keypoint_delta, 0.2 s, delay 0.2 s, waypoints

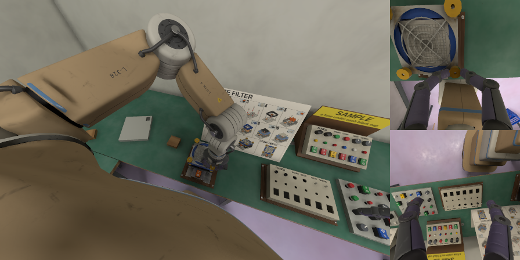R 439 335 -19, 0 100 0, -88 0 47, 126, tips 0 -74 146, 0 74 147. L 74 549 190, 0 100 0, 95 0 -31, 17, tips 0 17 145, 0 -17 146. Base. Head 28 55. Camera 647, 0 82 57, 100 0 0

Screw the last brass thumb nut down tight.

R499501500502498500502500500i500500500 L501501500469499490528499511t500484493i500524488 B500500500 E497497
